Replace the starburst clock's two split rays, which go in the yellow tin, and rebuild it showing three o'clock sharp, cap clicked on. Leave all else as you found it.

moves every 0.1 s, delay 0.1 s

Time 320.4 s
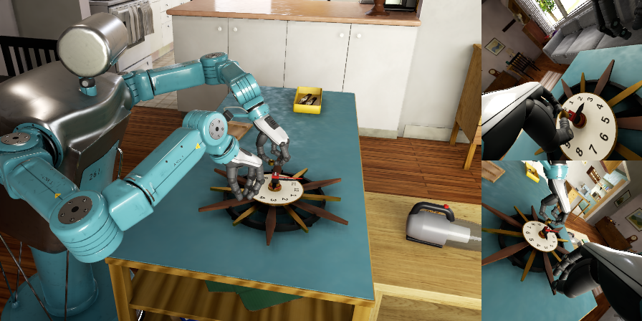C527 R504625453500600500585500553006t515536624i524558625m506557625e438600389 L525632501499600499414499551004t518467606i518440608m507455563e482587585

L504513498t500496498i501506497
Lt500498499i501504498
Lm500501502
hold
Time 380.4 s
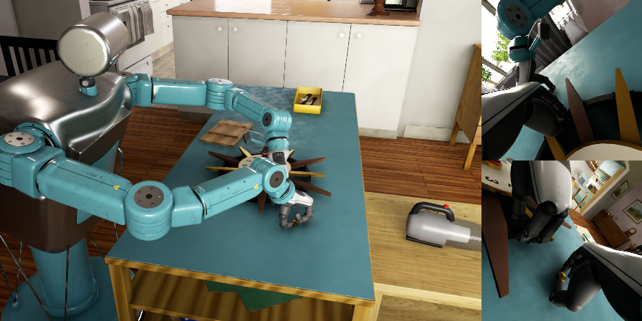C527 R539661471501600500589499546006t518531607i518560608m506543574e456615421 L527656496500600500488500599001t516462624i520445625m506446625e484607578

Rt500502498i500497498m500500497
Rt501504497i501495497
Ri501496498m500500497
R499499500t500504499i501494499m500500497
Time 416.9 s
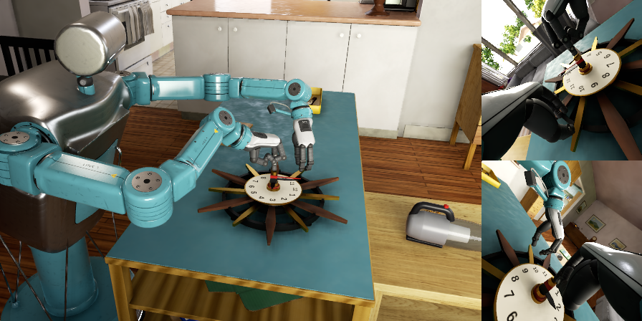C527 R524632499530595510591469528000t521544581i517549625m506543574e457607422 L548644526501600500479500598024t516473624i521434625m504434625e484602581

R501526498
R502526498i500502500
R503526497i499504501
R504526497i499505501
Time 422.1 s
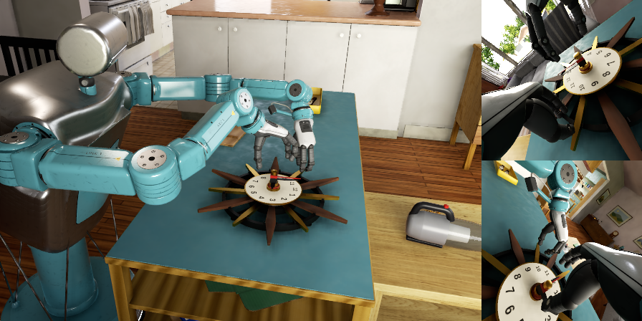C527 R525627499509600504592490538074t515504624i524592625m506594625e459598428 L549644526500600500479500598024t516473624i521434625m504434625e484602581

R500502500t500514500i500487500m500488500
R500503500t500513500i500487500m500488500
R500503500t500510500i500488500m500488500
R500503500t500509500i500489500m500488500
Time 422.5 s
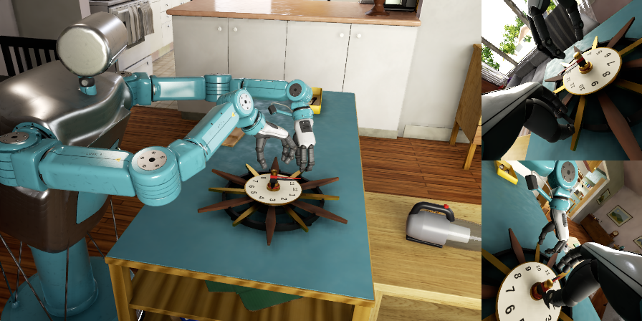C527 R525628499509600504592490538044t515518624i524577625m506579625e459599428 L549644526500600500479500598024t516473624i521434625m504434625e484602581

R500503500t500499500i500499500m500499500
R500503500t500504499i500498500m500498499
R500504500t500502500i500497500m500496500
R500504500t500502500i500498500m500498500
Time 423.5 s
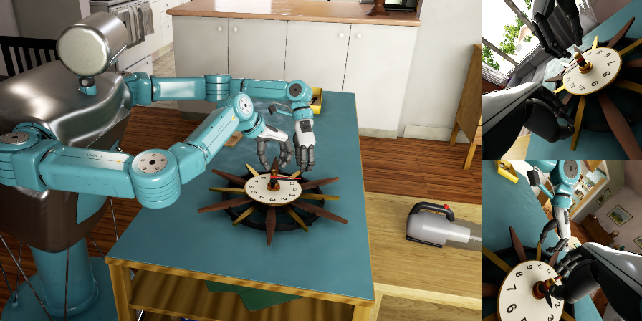C527 R525630499509600504592490538026t515527624i524568625m506568625e459600428 L549645526500600500479500598024t516473624i521434625m504434625e484602581

Rm500499500
R499499501
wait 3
R501502500
R501505499
R501509499
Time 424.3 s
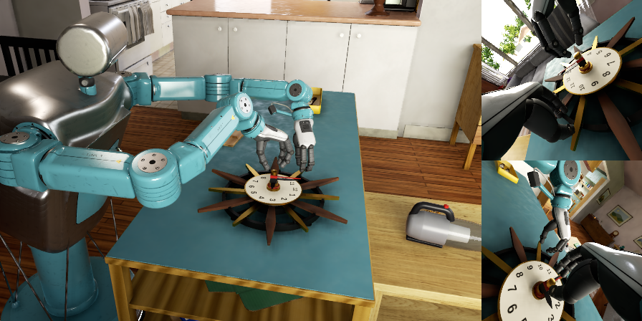C527 R525630499509600504592490538027t515526624i524568625m506568625e459600428 L549645526500600500479500598024t516473624i521434625m504434625e484602581

R500510499501500499500
R500509500
R500507500t500502500i500498500m500497500
R500506500t500505500i500495500m500495500
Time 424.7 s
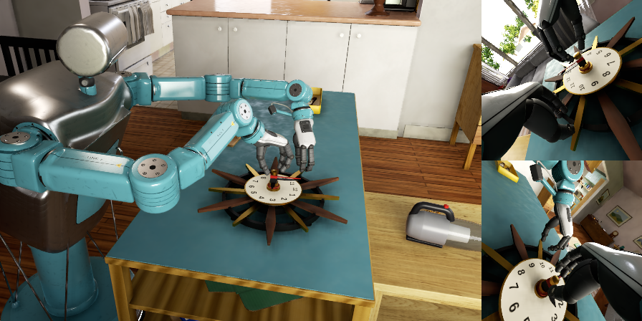C527 R525633499510599504592489538027t515526624i524568625m506568625e459603427 L549645526500600500479500598024t516473624i521434625m504434625e484602581

R500504500m500495500
Rt500504500i500495500m500495500
Rt500499500i500495500m500495500
Ri500495500m500495500
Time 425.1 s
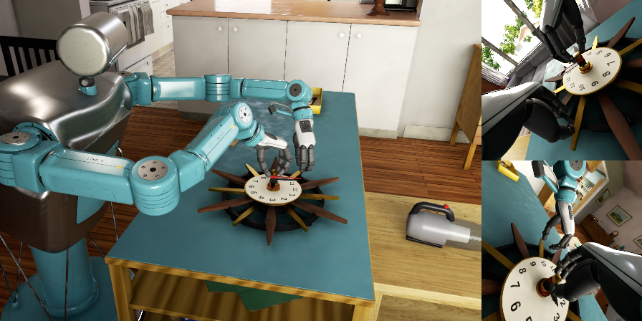C527 R525635499510599504592489538018t515530624i524563625m506563625e459604427 L549644526500600500479500598024t516473624i521434625m504434625e484602581

Ri500495500m500495500
Ri500501500m500495500
Ri500501500m500495500
Rt500503499i499497499m500499499
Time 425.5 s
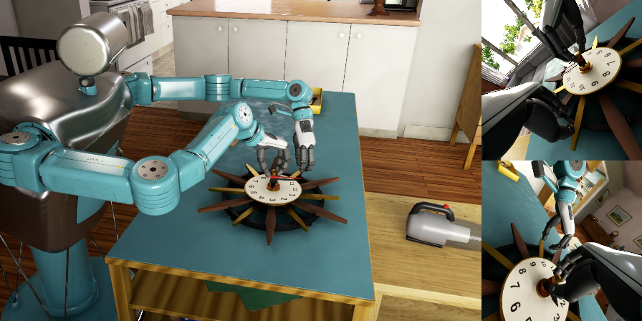C527 R525635499510599504592489538015t515528624i524560626m506557626e459604427 L549645526500600500479500598024t516473624i521434625m504434625e484602581

Rt500507499i499494499m500498498
Rt501511498i499492498m500496497
Rt500508498i499494498
Rt500507498i499494498
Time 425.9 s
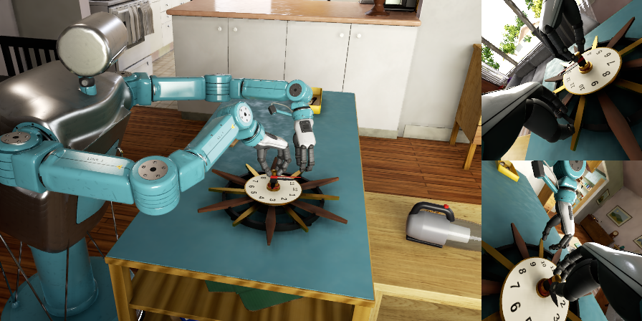C527 R525635499510599504592489538010t516533624i524559626m507557625e459604427 L549645526500600500479500598024t516473624i521434625m504434625e484602581

Rt500508498i499493498m499494498
Rt501509497m499494497
hold
hold
Rt500504499i498495498m500496498
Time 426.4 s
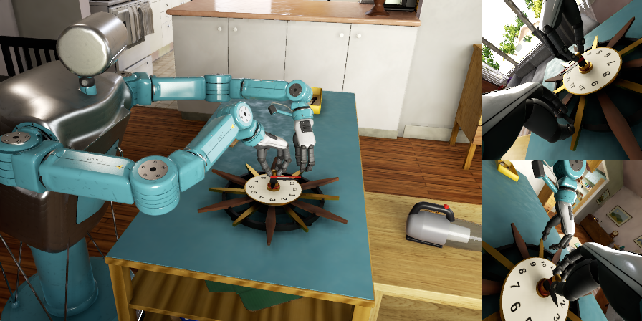C527 R525635499510599504592489538008t516534623i525558626m506557625e459604427 L549645526500600500479500598024t516473624i521434625m504434625e484602581

hold
R500499500t500505499
Rt501507498i499494498m500495497
Rt501508497i499493497
Rt501507498i499494498
Rt501508498i499493498
Rm499494497
Ri498493498
R500498500t501509497
Rt501507498i498494498m500495498
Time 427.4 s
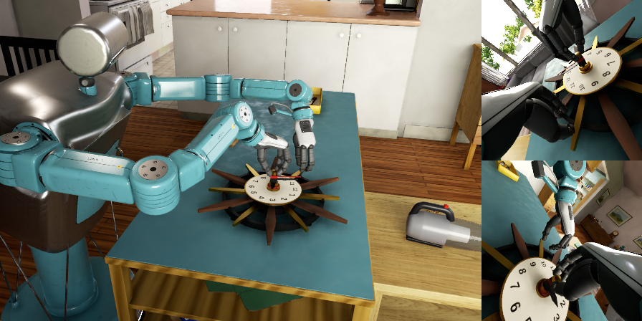C527 R525635499510599504592489538008t516533623i524558626m506556625e459603427 L549645526500600500479500598024t516473624i521434625m504434625e484602581

Rt501509497
Ri499493497
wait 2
R499498499
R499497499
hold
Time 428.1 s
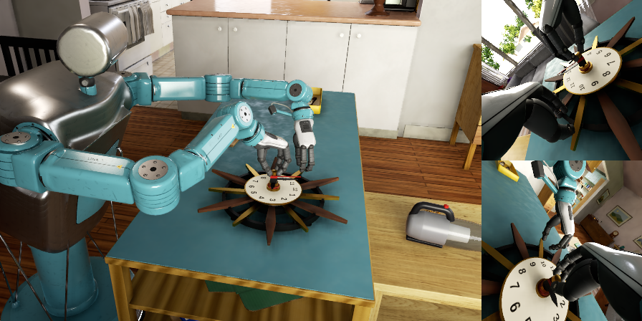C527 R525635499510599504592489538008t516534623i524558625m506556625e459603427 L549645526500600500479500598024t516473624i521434625m504434625e484602581

hold
R500496500
hold
hold
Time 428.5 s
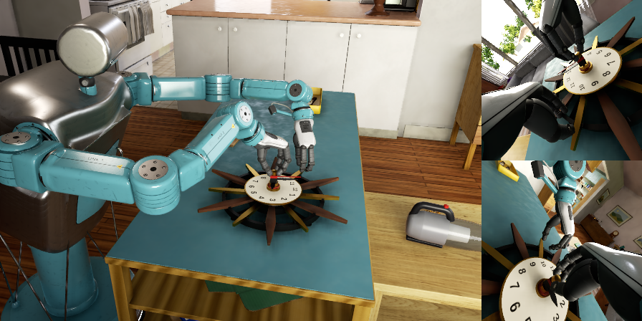C527 R525635499510599504592489538008t516533623i524558625m506556625e459603427 L549645526500600500479500598024t516473624i521434625m504434625e484602581

R500495501
R500494501
hold
Rt501511497i498492498m500495498
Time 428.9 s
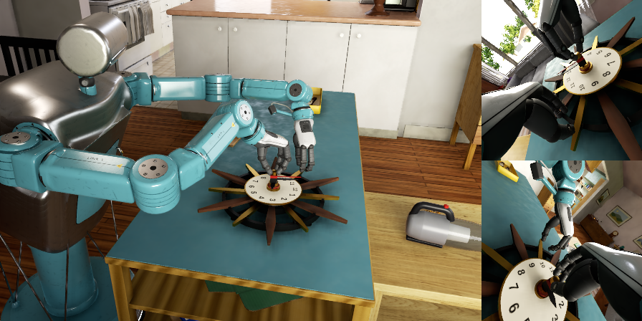C527 R526633499510599504592489538007t515533623i524556625m506554624e459603428 L549644526500600500479500598024t516473624i521434625m504434625e484602581

Rt500505499i499498500m500498499
Rt500503500m500497499
Rt500504499i500498499m500497498
Rt500503499i500499499m500498498
Rt500497501i500505501m500505500
Rt500491502i501512502m500511501
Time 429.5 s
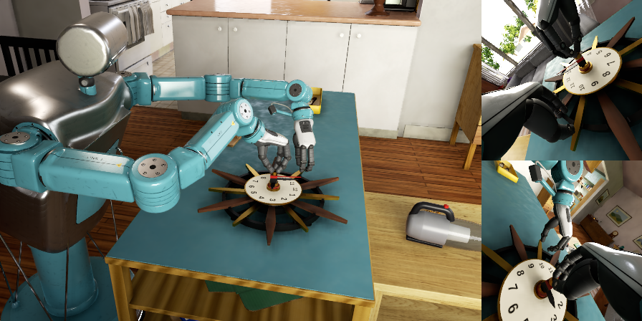C527 R526633499510599504592489538001t516538622i523553624m506554624e459602428 L549645526500600500479500598024t516473624i521434625m504434625e484602581

Rt500488502i501514501m500513501
Rt500488502
Rt500491501i500505500
Rt500497500
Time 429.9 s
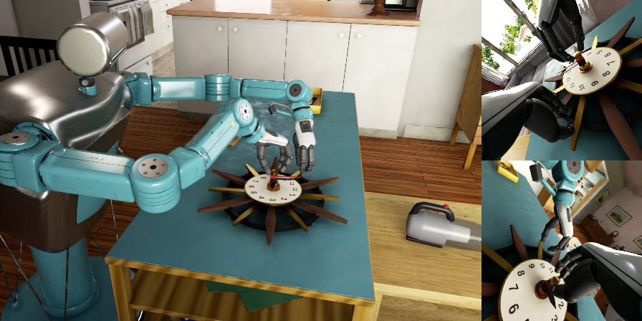C527 R526633499510599504592489538025t515526624i524567625m506567625e459603428 L549645526500600500479500598024t516473624i521434625m504434625e484602581

Rt500501500
R500499500t500502500
R500498500
R500495500e500493500
R500492500
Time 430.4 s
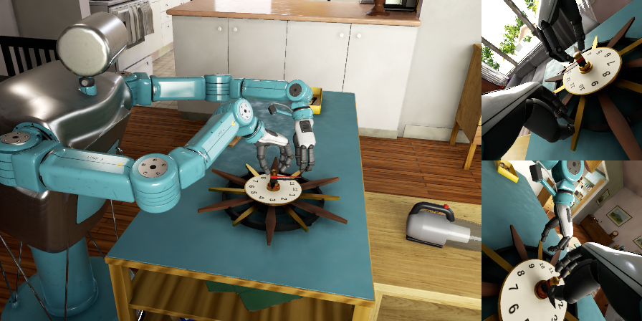C527 R526633499510599504592489538027t515526625i524568625m506567625e459602428 L549645526500600500479500598024t516473624i521434625m504434625e484602581

R500488500
R500486500
R500485500
R500486500
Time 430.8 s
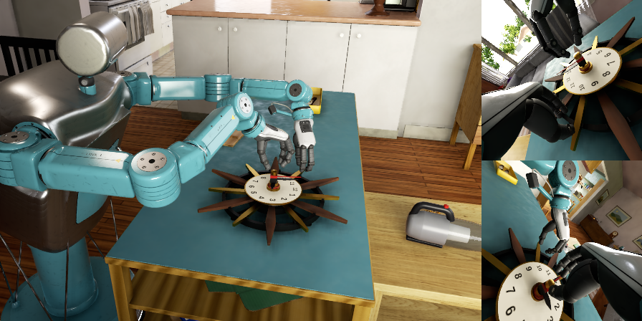C527 R526628499510599504592489538026t515526625i524568625m506567625e459599428 L549645526500600500479500598024t516473624i521434625m504434625e484602581

R500491500
R500496499
hold
hold
